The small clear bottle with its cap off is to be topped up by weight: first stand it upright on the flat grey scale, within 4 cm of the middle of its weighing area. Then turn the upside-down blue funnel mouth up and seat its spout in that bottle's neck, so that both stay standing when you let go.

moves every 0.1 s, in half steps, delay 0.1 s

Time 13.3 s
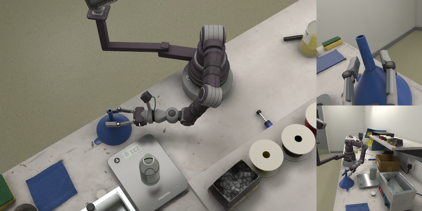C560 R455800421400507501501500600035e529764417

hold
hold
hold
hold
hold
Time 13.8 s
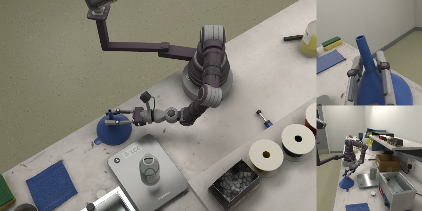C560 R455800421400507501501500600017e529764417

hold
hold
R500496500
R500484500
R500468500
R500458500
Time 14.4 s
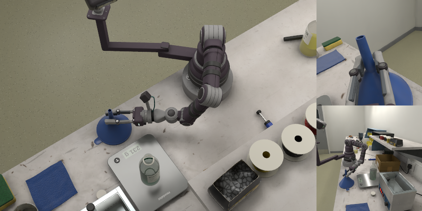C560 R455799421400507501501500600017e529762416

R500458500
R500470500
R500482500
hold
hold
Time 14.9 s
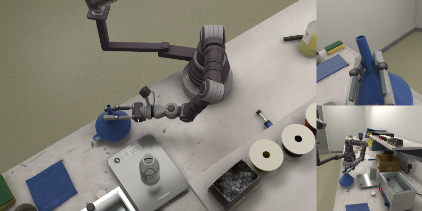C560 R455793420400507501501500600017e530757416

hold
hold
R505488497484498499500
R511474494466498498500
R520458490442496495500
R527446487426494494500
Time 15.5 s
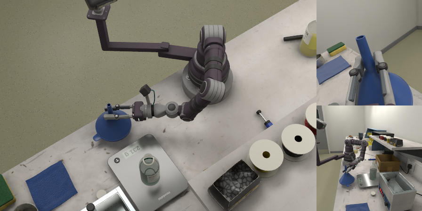C560 R456791420400508500500510600017e530753416

R529438485414494494500
R532434484409492495500
R532434484407492495500
R532434482406492492500
R531440477406494490500
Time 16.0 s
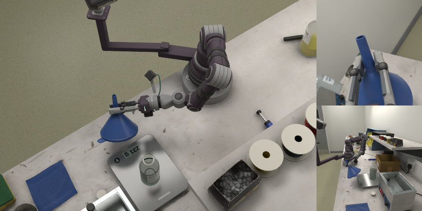C560 R462779417401510489498562578017e534738420

R532444473406494490500
R530448469407494488500
R531454467407492486500
R529458463407492484500
R530464459408490482500
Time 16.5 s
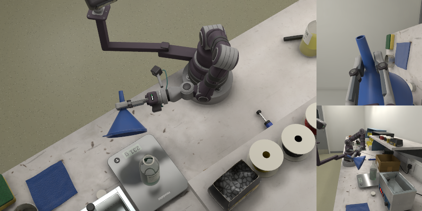C560 R468768412403510479504596527017e537728427

R529470453408490480500
R530476449408490478500
R529482444409488476500
R529486442409488475500
R528490438410486473500
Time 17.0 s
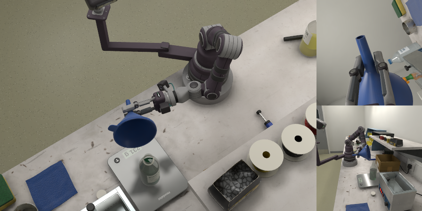C560 R474763402406507467519593467017e539725430

R529494434410486471500
R529498432412484471500
R530500430412484471500
R530502430412484471500
R527504432412484471500
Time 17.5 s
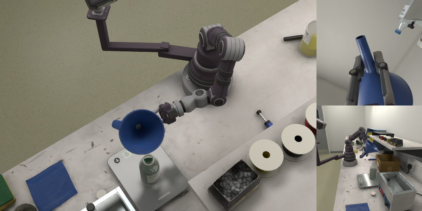C560 R480762390411503455539553425017e541728427

R527508436417484474500e515542472
R523512443427486476500e517546473
R518524459448490482500e521550475
R511534474468494488500e520550479
R507530487483496495500
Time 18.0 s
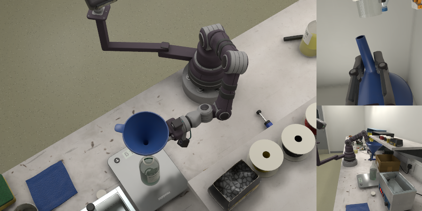C560 R485765379415494448552505414017e544737422

hold
R500508498
hold
hold
hold
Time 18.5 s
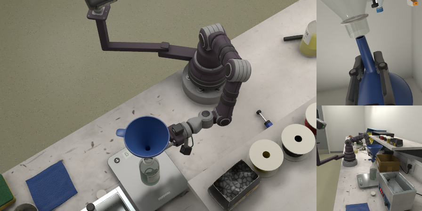C560 R485768378415493448553500415017e545740421

hold
R498502498
R498506498
R498514498
R498522500
R500528500
R500532500
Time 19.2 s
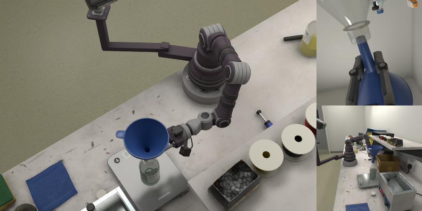C560 R485771377415493448553500415017e545742420

R500532500
R500530500e509530494
R500526500e513528496
R500518500
hold
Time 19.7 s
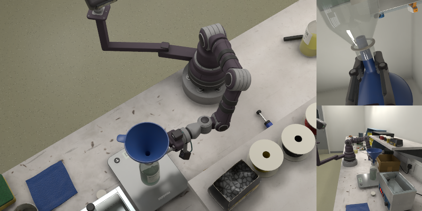C560 R485776377415493448553500415017e546748419

hold
hold
hold
R500502500500500500512
hold
hold
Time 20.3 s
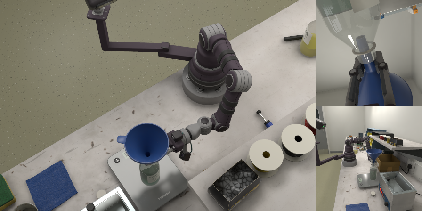C560 R485777377415493448553500415017e547749419

hold
hold
hold
R500500500500500500513
hold
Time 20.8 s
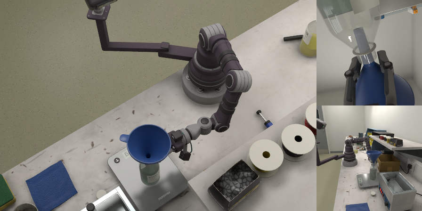C560 R485777377415493448553500415032e547749419

hold
hold
R500500500500500500529
hold
hold
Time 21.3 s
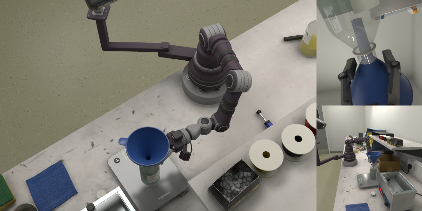C560 R485777377415493448553500415052e547749419

hold
hold
hold
R513500507500500500507
R535502519e536498513
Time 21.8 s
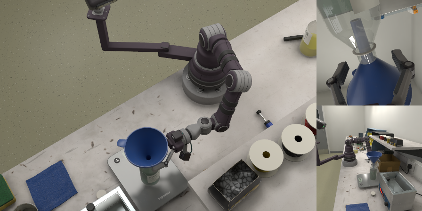C560 R485777378415493448553500415071e547749419

R562502536500500500516e563498524
R586504551e588500541
R591502554500500500518e592500552
R584502551e583500555
R562500538e561500544
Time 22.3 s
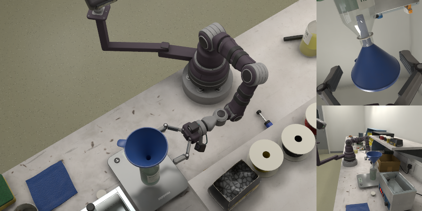C560 R500778386415493447553500415092e561749426

R536500523e535502529
hold
hold
hold
hold
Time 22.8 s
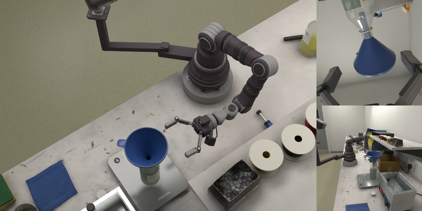C560 R504778389415493447553500415092e565749430

hold
hold
hold
hold
hold
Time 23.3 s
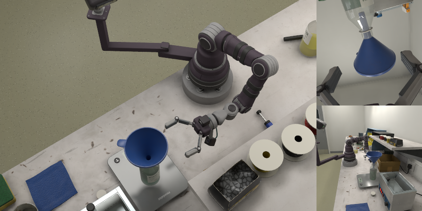C560 R504778389415493447553500415092e566749430

hold
hold
hold
hold
hold
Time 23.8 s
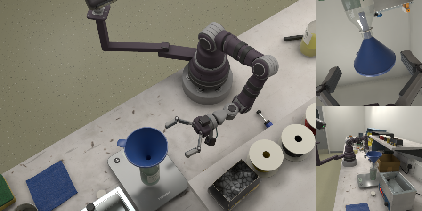C560 R504778389415493447553500415092e566749430

done
